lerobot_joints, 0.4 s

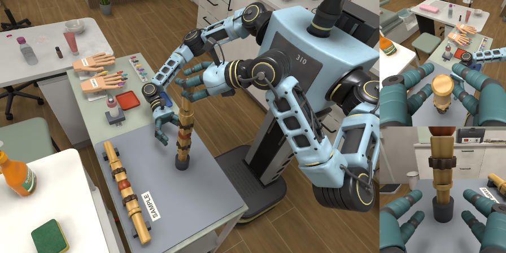R joints 40 44 -62 74 147 -62 -15, 486 -84 108, 0 98 -17, 100 0 0, 58, tips 19 -37 131, 19 37 131, -19 38 131, -19 -37 131. L joints 76 33 -48 113 79 -73 103, 488 -18 426, 41 -71 -57, -87 -50 0, 25, tips 19 21 131, 19 -20 131, -19 -21 131, -19 21 131. Torso joints 684. Base. Camera 732 381 825, -35 -52 -78, -87 48 7
{"right_j1.pos": 40.0, "right_j2.pos": 43.7, "right_j3.pos": -62.1, "right_j4.pos": 74.3, "right_j5.pos": 147.3, "right_j6.pos": -61.6, "right_j7.pos": -15.4, "right_grip.pos": 52, "right_thumb_x.pos": 18.6, "right_thumb_y.pos": -37.2, "right_thumb_z.pos": 131.0, "right_index_x.pos": 18.6, "right_index_y.pos": 37.3, "right_index_z.pos": 131.2, "right_middle_x.pos": -18.6, "right_middle_y.pos": 37.6, "right_middle_z.pos": 131.1, "right_ring_x.pos": -18.6, "right_ring_y.pos": -37.2, "right_ring_z.pos": 131.2, "left_j1.pos": 75.8, "left_j2.pos": 33.5, "left_j3.pos": -47.5, "left_j4.pos": 113.2, "left_j5.pos": 78.5, "left_j6.pos": -72.5, "left_j7.pos": 103.2, "left_grip.pos": 22, "left_thumb_x.pos": 18.6, "left_thumb_y.pos": 20.8, "left_thumb_z.pos": 131.0, "left_index_x.pos": 18.6, "left_index_y.pos": -20.2, "left_index_z.pos": 131.2, "left_middle_x.pos": -18.6, "left_middle_y.pos": -21.4, "left_middle_z.pos": 131.3, "left_ring_x.pos": -18.6, "left_ring_y.pos": 21.1, "left_ring_z.pos": 131.1, "t1.pos": 684.3, "forward.pos": 0.0, "left.pos": 0.0, "turn_left.pos": 0.0}

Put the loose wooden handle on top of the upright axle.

{"right_j1.pos": 40.0, "right_j2.pos": 43.7, "right_j3.pos": -62.1, "right_j4.pos": 74.3, "right_j5.pos": 147.3, "right_j6.pos": -61.6, "right_j7.pos": -15.4, "right_grip.pos": 52, "right_thumb_x.pos": 18.6, "right_thumb_y.pos": -37.4, "right_thumb_z.pos": 131.0, "right_index_x.pos": 18.6, "right_index_y.pos": 37.6, "right_index_z.pos": 131.2, "right_middle_x.pos": -18.6, "right_middle_y.pos": 36.9, "right_middle_z.pos": 131.3, "right_ring_x.pos": -18.6, "right_ring_y.pos": -37.3, "right_ring_z.pos": 131.2, "left_j1.pos": 74.9, "left_j2.pos": 33.9, "left_j3.pos": -47.8, "left_j4.pos": 113.9, "left_j5.pos": 77.9, "left_j6.pos": -71.9, "left_j7.pos": 103.2, "left_grip.pos": 22, "left_thumb_x.pos": 18.6, "left_thumb_y.pos": 20.9, "left_thumb_z.pos": 131.0, "left_index_x.pos": 18.6, "left_index_y.pos": -20.4, "left_index_z.pos": 130.8, "left_middle_x.pos": -18.6, "left_middle_y.pos": -8.3, "left_middle_z.pos": 127.5, "left_ring_x.pos": -18.6, "left_ring_y.pos": 8.3, "left_ring_z.pos": 127.1, "t1.pos": 684.3, "forward.pos": -0.1, "left.pos": -0.1, "turn_left.pos": 0.0}
